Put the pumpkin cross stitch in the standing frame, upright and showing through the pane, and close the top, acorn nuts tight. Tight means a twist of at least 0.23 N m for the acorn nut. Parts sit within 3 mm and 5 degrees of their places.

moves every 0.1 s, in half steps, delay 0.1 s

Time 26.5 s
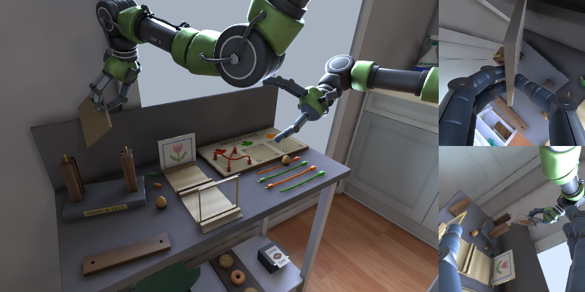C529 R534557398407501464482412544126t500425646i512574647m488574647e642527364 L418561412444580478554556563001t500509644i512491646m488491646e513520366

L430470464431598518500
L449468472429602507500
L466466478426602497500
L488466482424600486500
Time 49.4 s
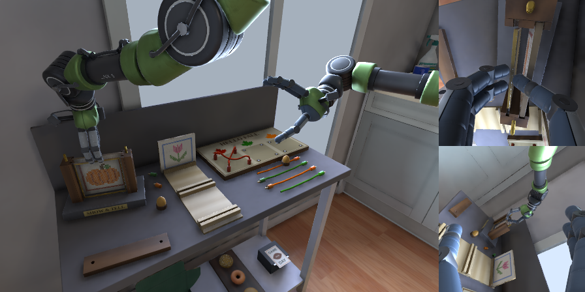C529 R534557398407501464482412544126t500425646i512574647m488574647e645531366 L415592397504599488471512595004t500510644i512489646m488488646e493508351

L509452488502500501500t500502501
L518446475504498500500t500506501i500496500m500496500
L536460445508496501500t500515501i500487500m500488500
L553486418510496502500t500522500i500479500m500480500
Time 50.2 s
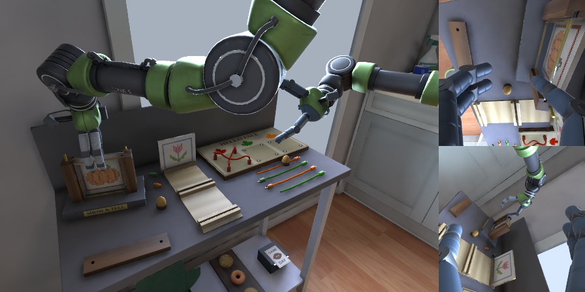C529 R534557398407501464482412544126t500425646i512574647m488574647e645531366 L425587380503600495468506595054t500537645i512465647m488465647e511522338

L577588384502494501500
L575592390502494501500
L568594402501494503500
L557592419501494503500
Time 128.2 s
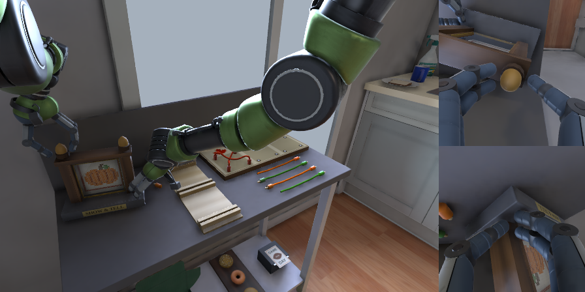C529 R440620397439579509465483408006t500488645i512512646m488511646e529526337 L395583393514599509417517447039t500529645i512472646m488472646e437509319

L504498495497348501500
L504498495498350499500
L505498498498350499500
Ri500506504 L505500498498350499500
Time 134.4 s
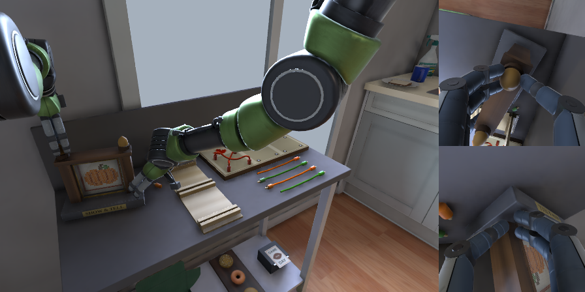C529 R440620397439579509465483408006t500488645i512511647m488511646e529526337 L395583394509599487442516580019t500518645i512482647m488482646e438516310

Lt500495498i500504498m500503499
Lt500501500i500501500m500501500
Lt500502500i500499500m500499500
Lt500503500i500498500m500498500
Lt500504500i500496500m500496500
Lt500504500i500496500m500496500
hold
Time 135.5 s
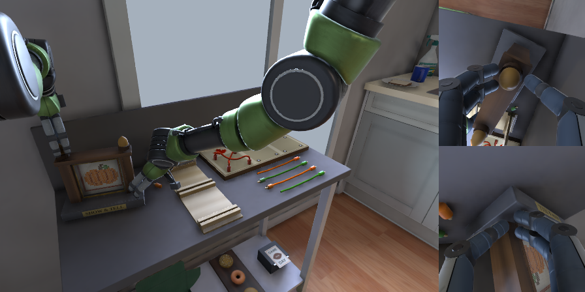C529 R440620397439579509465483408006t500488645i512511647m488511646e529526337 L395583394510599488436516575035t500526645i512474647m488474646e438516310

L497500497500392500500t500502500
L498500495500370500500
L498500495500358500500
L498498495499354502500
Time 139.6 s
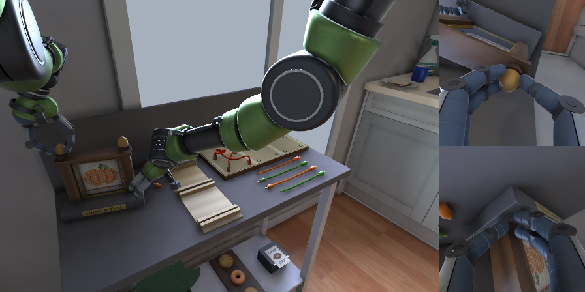C529 R440620397439579509465483408006t500488645i512511647m488511646e529526337 L394583392513599508416516448015t500516643i512484646m488482646e436509320

L500498500500548500500
L500498500500550500500
L500498500500552500500
L500498500500552500500
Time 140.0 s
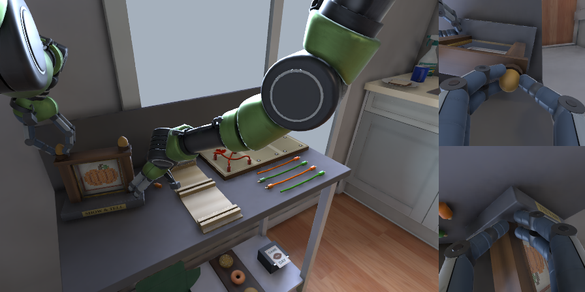C529 R440620397439579509465483408006t500488645i512511647m488511646e529526337 L394583392515599504405516472015t500516643i512485646m488483646e437511317

Ri500505503 L500498500500548500500
L500498500502542501500
L501500498502532501500
hold
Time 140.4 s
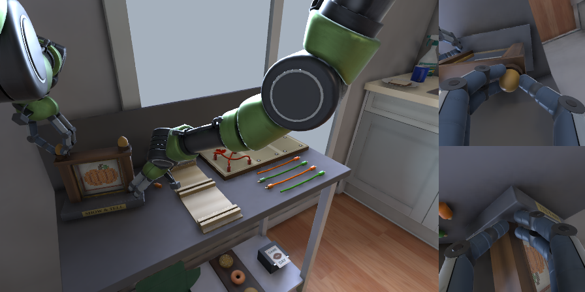C529 R440620397439579509465483408006t500488645i512511647m488511646e529526337 L394583393516599500401516499015t500516643i512484646m488483646e438512315

hold
hold
hold
L501498498500516500500
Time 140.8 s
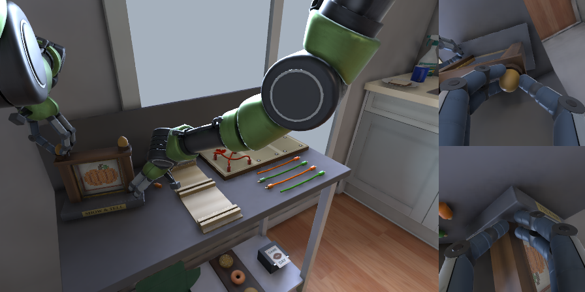C529 R440620397439579509465483408006t500488645i512512647m488511646e529526337 L394583393515599500401515506015t500516643i512484646m488483646e438513314

L500498500498534499500
L500498500498556499500
Ri500504503 L500500500500568500500
L500500500500568500500
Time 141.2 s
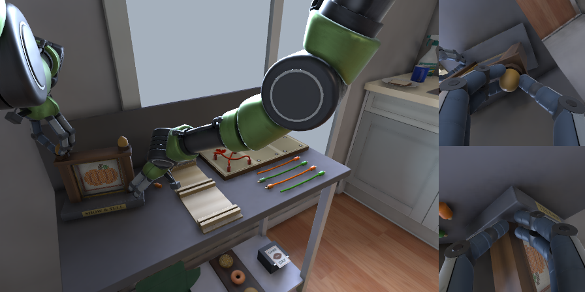C529 R440620397439579509465483408006t500488645i512512647m488511646e529526337 L394583393515599496405516525015t500516644i512484646m488483646e438514314

L500500500500558500500
L500500500501540498500
hold
L499498497
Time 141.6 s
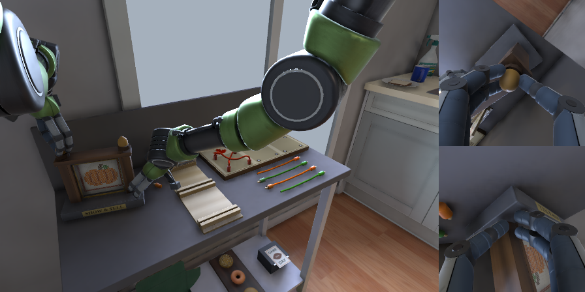C529 R440620397439579509465483408006t500488645i512511647m488511646e529526337 L394583393513599492416516552015t500516643i512484646m488483646e439515312

hold
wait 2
Lt500485494i500514495m500514495
Lt500499500i500501500m500501500
L499500497500502500500t500501500i500499500m500499500
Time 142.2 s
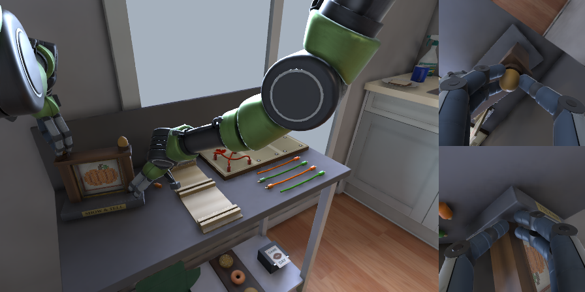C529 R440620397439579509465482408006t500488645i512512647m488511646e529526337 L394583393513599492417516553015t500516644i512484646m488483646e438515311

L499500497t500502500i500498500m500497500
Ri500503502 Lt500503499i500497499m500496499
Lt500506500i500494499m500494500
Lt500507501i500494500m500494500
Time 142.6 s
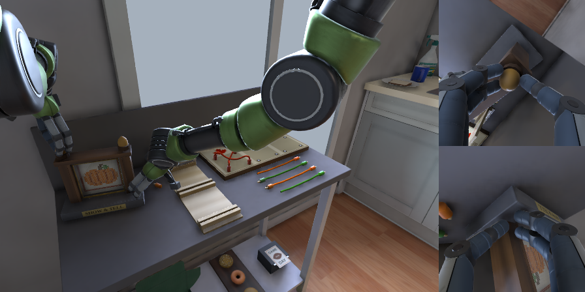C529 R440620397439579509465483408006t500488645i512511647m488511646e529526337 L394583393513599492417515554022t500519644i512481647m488479646e438515311

Ri500503503 Lm500496500
Lt500503501
L503500499
hold
Ri500504503 L503500499
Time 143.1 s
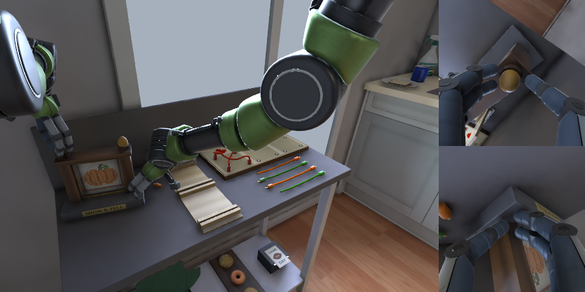C529 R440620397439579509465483408006t500488645i512511646m488511646e529526337 L394583393513599492417516554034t500526645i512475646m488474646e438515311

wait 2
R508500497 L502486501
R508482497 L500472500
R510460495i500504503 L500452496
R516438491t500496500i500507501m500505500 L498438484502500501500t500505500i500495500m500496500
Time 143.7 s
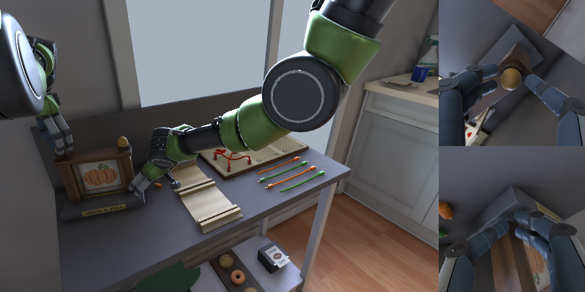C529 R440620397439579509464483408007t500488645i512512648m488511646e530527337 L394582393513599492417516554034t500526645i512475646m488474646e439516311

R549424478t500487500i500511498m500513500 L503432454t500514500i500487500m500487500
R585420464t500480500i500517497m500521500 L509436422t500517500i500483500m500484500
R612428455t500475500i500522498m500525500 L518448398
R618438456t500480500i500520499m500521500 L523460391m500493500
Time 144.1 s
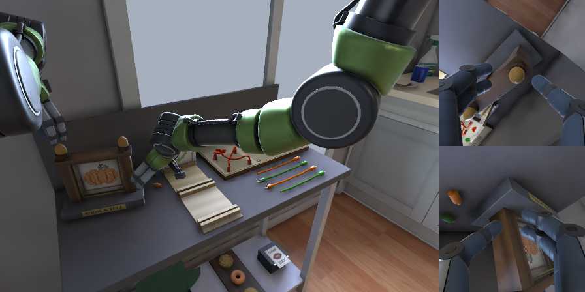C529 R446609395440579509464483408029t500476645i512523647m488522646e542531329 L394572388513599493417515554056t500538645i512464647m488464646e441519305

R601456462 L521474407498500499500
R575470473i500506500 L515486433
R542486486 L510494463
R519494495 L504498484
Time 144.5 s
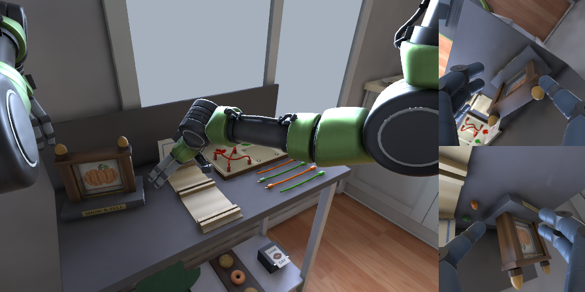C529 R465600388440579509464484408068t500457645i512542647m488542646e560532317 L398566371513599493417515554069t500544645i512457647m488457646e446526291

hold
hold
hold
hold
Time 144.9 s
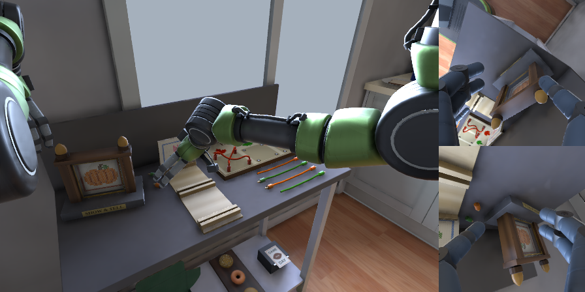C529 R466600388440579509464483408069t500456645i512543647m488543646e561532317 L398566370513599492417516554069t500544645i512457646m488457646e446526291

hold
R501500498
L501498496
hold
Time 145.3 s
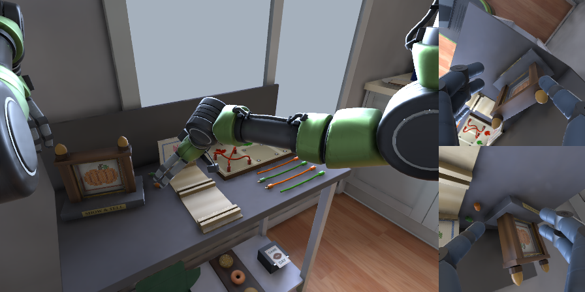C529 R466600388440579509464483408069t500456645i512543647m488543646e561532317 L398566370513599492417516554069t500544645i512457646m488457646e446526291

hold
hold
hold
hold
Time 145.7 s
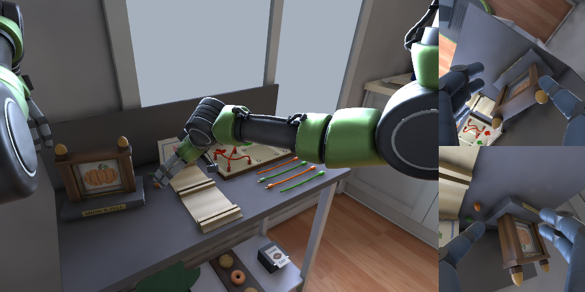C529 R466600388440579509464483408069t500456645i512543647m488543646e561532317 L398566370513599492417516554069t500544645i512457646m488457646e446526291

hold
hold
hold
hold
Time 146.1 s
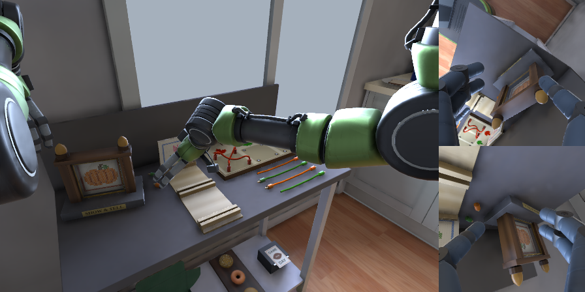C529 R466600388440579509464483408069t500456645i512543647m488543646e561532317 L398566370513599492417516554069t500544645i512457646m488457646e446526291

done
